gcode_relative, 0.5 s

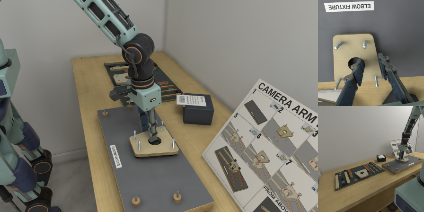R 501 -343 71, 13 4 -99, -22 97 1, 36. Base. Camera 302 -897 541, 33 78 -53, 93 -36 5

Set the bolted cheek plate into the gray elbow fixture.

G91 G1 X-4.4 Y-1.8 Z-10.0 A-0.4 B0.1 C0.6 S28.1
